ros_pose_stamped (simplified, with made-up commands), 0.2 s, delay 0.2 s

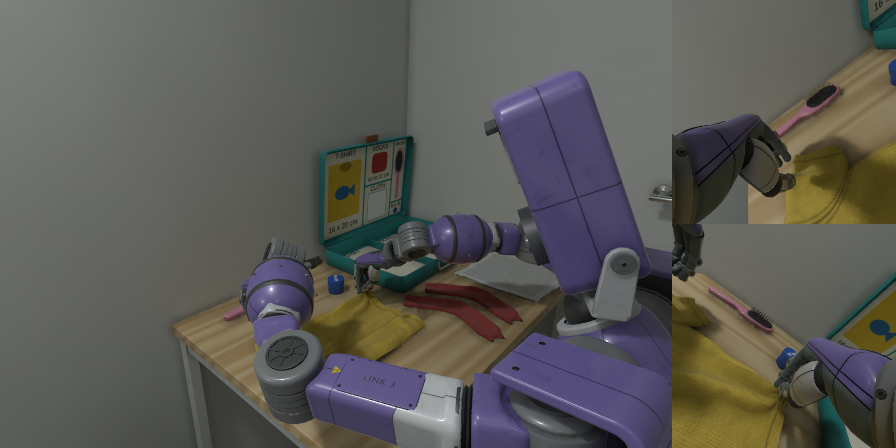R 684 -127 48, 18 1 -98, 98 5 18, 0, tips 17 52 120, 23 57 126, 4 53 124, -12 49 122. L 741 147 63, 8 0 -100, -100 0 -8, 18, tips 14 -30 124, 21 -63 125, 4 -63 125, -12 -64 122. Base. Camera -17 592 581, 71 -63 -33, -67 -74 -2
right_pose: {position: {x: 0.6845, y: -0.1267, z: 0.0481}, orientation: {x: 0.687, y: 0.721, z: 0.065, w: 0.065}}
right_gripper: {position: 0.0000}
right_thumb: {thumb_x: 0.0168, thumb_y: 0.0521, thumb_z: 0.1198}
right_index: {index_x: 0.0230, index_y: 0.0571, index_z: 0.1261}
right_middle: {middle_x: 0.0040, middle_y: 0.0533, middle_z: 0.1244}
right_ring: {ring_x: -0.0122, ring_y: 0.0493, ring_z: 0.1220}
left_pose: {position: {x: 0.7413, y: 0.1467, z: 0.0631}, orientation: {x: -0.705, y: 0.708, z: -0.028, w: 0.028}}
left_gripper: {position: 0.0180}
left_thumb: {thumb_x: 0.0145, thumb_y: -0.0304, thumb_z: 0.1241}
left_index: {index_x: 0.0212, index_y: -0.0632, index_z: 0.1252}
left_middle: {middle_x: 0.0039, middle_y: -0.0635, middle_z: 0.1252}
left_ring: {ring_x: -0.0124, ring_y: -0.0638, ring_z: 0.1218}
base: {forward: 0.0000, left: 0.0000, turn_left: 0.000}

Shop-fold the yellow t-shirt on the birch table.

right_pose: {position: {x: 0.6845, y: -0.1268, z: 0.0480}, orientation: {x: 0.687, y: 0.721, z: 0.065, w: 0.065}}
right_thumb: {thumb_x: 0.0193, thumb_y: 0.0739, thumb_z: 0.1066}
right_index: {index_x: 0.0193, index_y: 0.0343, index_z: 0.1155}
right_middle: {middle_x: 0.0049, middle_y: 0.0433, middle_z: 0.1195}
right_ring: {ring_x: -0.0122, ring_y: 0.0492, ring_z: 0.1220}
left_pose: {position: {x: 0.7469, y: 0.1478, z: 0.0528}, orientation: {x: -0.705, y: 0.709, z: -0.019, w: 0.018}}
left_gripper: {position: 0.0299}
left_thumb: {thumb_x: 0.0147, thumb_y: -0.0252, thumb_z: 0.1241}
left_index: {index_x: 0.0211, index_y: -0.0686, index_z: 0.1254}
left_middle: {middle_x: 0.0039, middle_y: -0.0684, middle_z: 0.1253}
left_ring: {ring_x: -0.0125, ring_y: -0.0694, ring_z: 0.1218}
base: {forward: -0.0002, left: 0.0000, turn_left: 0.000}
